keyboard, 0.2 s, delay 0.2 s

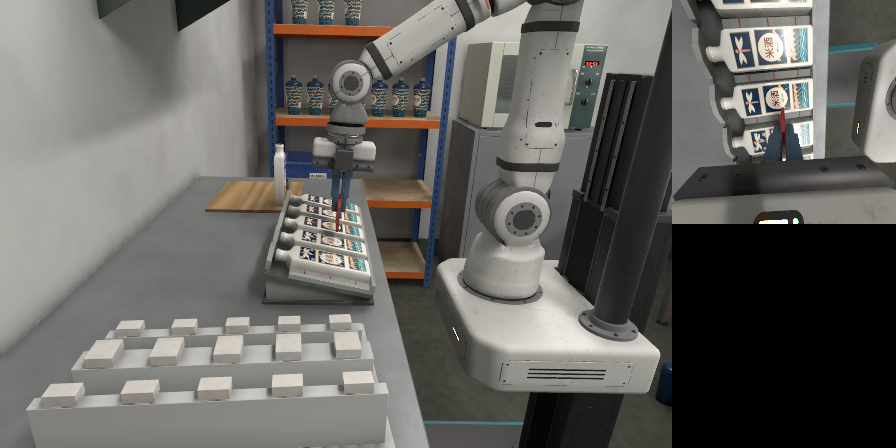R 11 262 805, -6 100 0, 100 6 1, 4. Base. Camera 383, 1 35 94, 100 -2 0

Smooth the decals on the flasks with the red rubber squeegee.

> a18 f1 s12 x4
